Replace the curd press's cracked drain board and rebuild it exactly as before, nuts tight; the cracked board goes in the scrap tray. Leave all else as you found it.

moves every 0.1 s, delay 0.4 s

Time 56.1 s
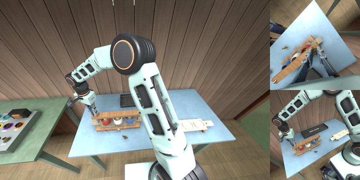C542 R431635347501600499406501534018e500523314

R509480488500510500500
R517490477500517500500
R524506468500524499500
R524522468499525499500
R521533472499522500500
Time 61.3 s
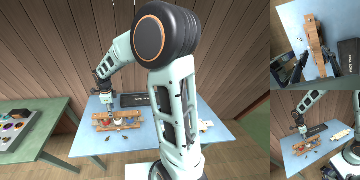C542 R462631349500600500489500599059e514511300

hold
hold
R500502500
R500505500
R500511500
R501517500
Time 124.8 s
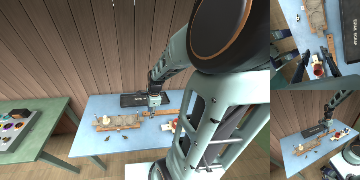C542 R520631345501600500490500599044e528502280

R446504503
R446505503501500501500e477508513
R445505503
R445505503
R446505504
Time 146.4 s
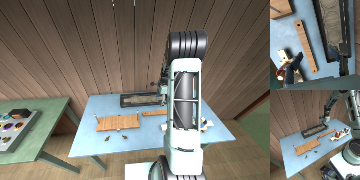C542 R555648384500600501491499600103e536521320

R538490465
R539492465
R540493464
R538495465
R536498466
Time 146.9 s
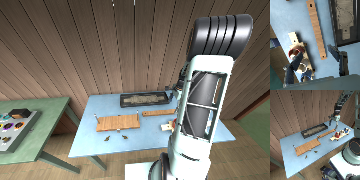C542 R576642365500600501490499599103e545513308

R530505472
R523510480
R512511489
R504508496
R500504500
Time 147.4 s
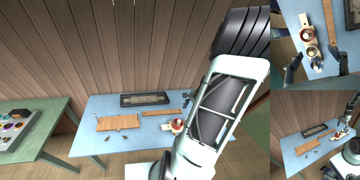C542 R596641347500600501490499599103e552511300

hold
hold
R500501500
R500503500
R500508500
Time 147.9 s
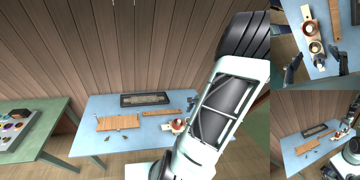C542 R599644344500600500490500600103e555512301

R500517500
R500526500
R500532500
R500534501e511516520
R500531501
R500527500
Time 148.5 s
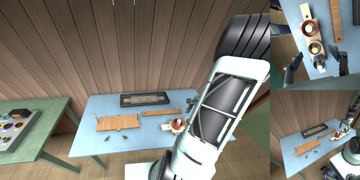C542 R599648344500600500490500600103e556513303

R500518500
R500509500
R500503501
hold
R500500500
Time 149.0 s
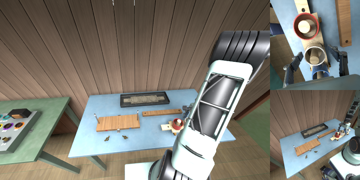C542 R599666344500600500490500600103e564523313

R500500500500500500460
R500500500500500500460
R500500500500500500460
R500500500500500500460
R500500500500500500490
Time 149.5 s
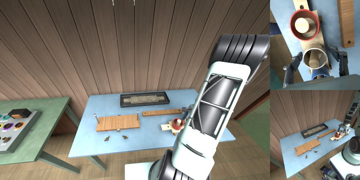C542 R599667344500600500490500600103e564523314

R500500500500500500490
R500500500500500500490
hold
hold
hold
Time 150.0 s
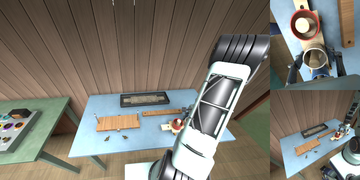C542 R599667344500600500490500600085e564523314

hold
R499497500
R497493500
R488484501
R477477502
R465472502
R459471502
R456471502
R455471503
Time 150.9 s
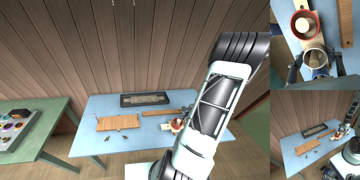C542 R595663344500600500490500600085e559519311

R454471503
R455471503
R455472502
R455472503
R454473503
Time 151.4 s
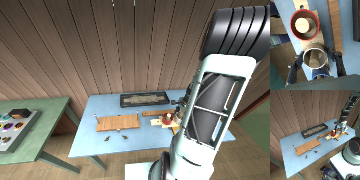C542 R573648345501600500490500600085e542508298

R453475503
R451480503
R448486503
R447493503
R448496504
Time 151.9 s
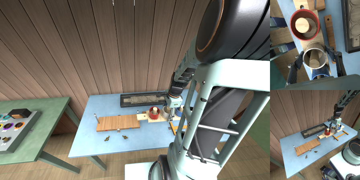C542 R551635346501600500490500600085e535503286

R448497503
R446497503
R447498503
R446498504
R447498503
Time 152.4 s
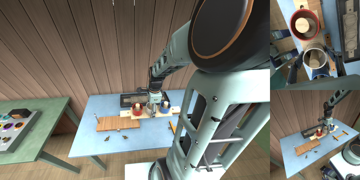C542 R521629348501600500490500600085e529502282

R447497503e481505510
R448497503
R449498503501500501500
R458502502
R467505502
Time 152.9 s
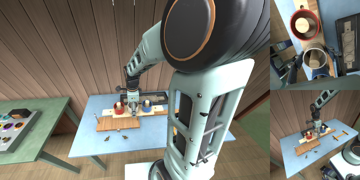C542 R492628349501600499490501600085e520505288

R481507501
R493506501
hold
hold
hold
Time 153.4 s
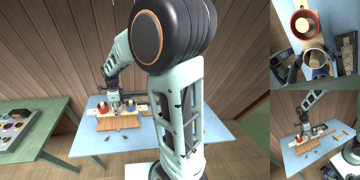C542 R470629350501600500490500600085e512508293

hold
R501500499
R500502499501500500500
R500505500
R500508500502500501500
R500509500
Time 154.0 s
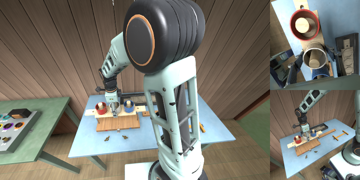C542 R468631350500600500490500600085e511509294

R500507499
R500504500
R500502500
R500501500
hold
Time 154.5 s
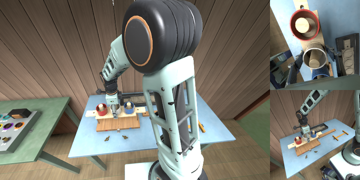C542 R468635350499600502490498599085e510509295

hold
hold
R500501500
R500505500
R500513499
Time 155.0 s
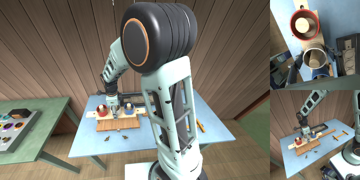C542 R468637350499600502490498599085e510510296

R500520500
R500526500
R500527500
R500527499
R500527499
R500527500
